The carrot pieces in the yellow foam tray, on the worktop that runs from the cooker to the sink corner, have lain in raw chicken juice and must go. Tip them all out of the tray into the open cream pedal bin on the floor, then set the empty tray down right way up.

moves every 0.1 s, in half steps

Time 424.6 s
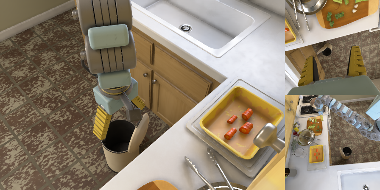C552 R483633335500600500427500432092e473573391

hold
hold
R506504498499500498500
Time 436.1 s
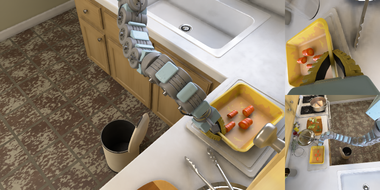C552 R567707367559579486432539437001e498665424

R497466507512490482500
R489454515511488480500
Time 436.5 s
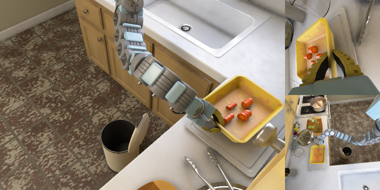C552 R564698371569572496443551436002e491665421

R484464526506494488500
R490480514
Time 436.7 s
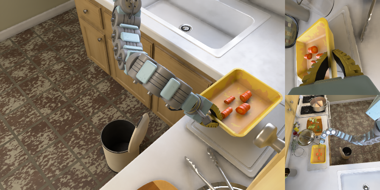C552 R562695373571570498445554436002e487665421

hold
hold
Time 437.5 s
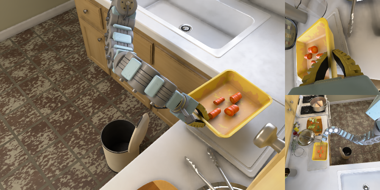C552 R548694373571570494441554439002e477667423

R401502500501512502500
R397496503500514500500e412504527
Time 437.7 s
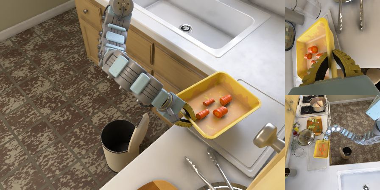C552 R536694373570571490438553442002e468668426

R397496505500514500500
R395498509502512499500
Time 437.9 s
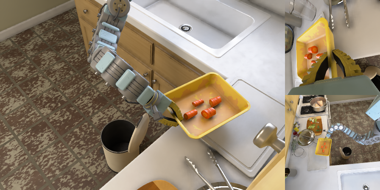C552 R527694374569571486435552445002e458668430

R396496511501512497500
R395498514502512499500
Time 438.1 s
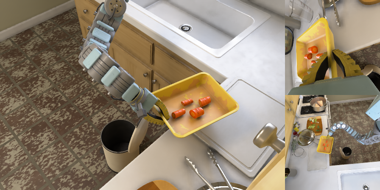C552 R513694375568571482432553449002e449669434

R397504520502512499500
R401506522501510497500
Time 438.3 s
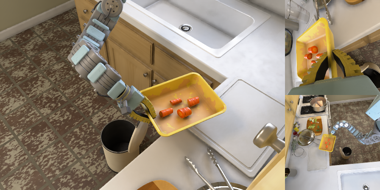C552 R502694378567571479430553452002e441670439

R401506525501508497500
R400508528500508500500
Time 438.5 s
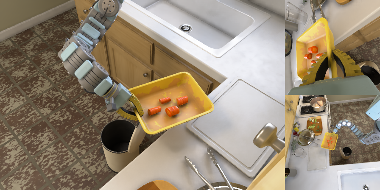C552 R490695381567571477428553454002e433670445

R401512532500508500500e434502560
R405522539501508497500e439506564
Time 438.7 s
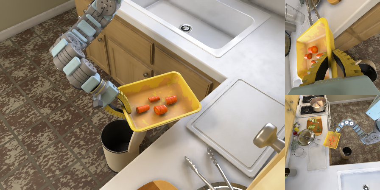C552 R482696384566571475427553456002e426671451

R409528541501508497500
R413538543502508499500
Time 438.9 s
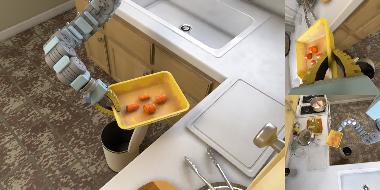C552 R469700390566570473426553459002e420672459

R417544542501506502500
R422550546500506500500
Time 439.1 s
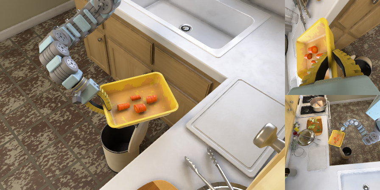C552 R460705395565571471425553461002e416674466

R426556548502506499500
R429560552503506501500
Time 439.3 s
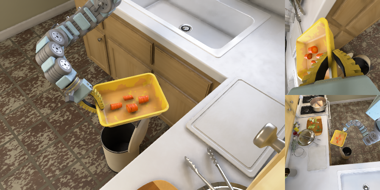C552 R452712400565570470424554463002e413677474

R430556550501506502500
R433556554500506500500
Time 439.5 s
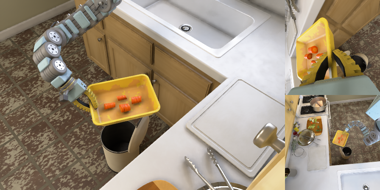C552 R446717405564571469423553464002e411679481

R434556555500506500500
R433558558501506502500
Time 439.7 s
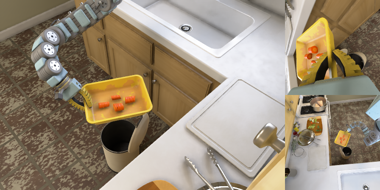C552 R437725412563571467422553466002e410681488

R434556560501506502500
R437552560500506500500
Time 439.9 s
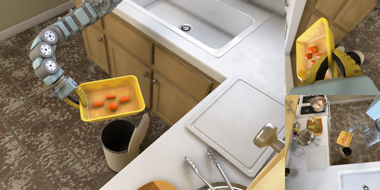C552 R431730418562571466422553468002e409683494

R437552563500506500500
R436552566501506502500
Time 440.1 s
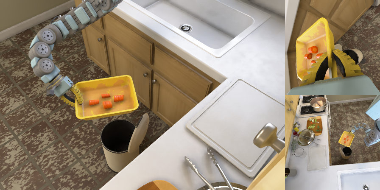C552 R424736425562570465421553469002e408684500

R439548566501504502500
R438546569503504501500
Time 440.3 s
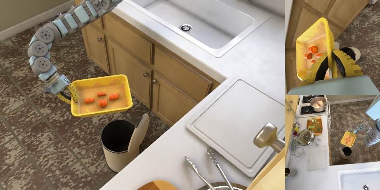C552 R417741432561571464420553471002e407685504

R438542569501504502500
R447536564501504502500
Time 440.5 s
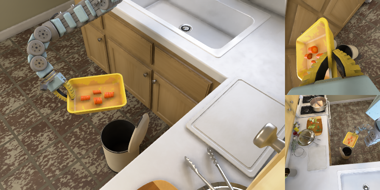C552 R409747442559571462420553472002e405686508

R455528555501504502500
R468520542
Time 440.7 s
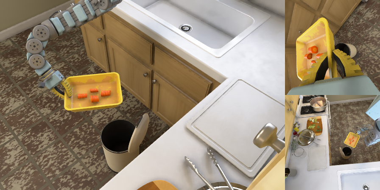C552 R404750448558571461419552474002e404686511

R477514533
R490506517
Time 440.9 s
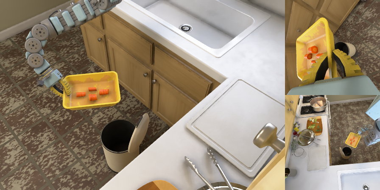C552 R402751450558572461419552474002e404686512

R497502507502500499500
hold
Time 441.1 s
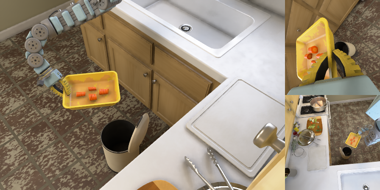C552 R402752451558572462419552474002e403686513

hold
R494506502502500503500
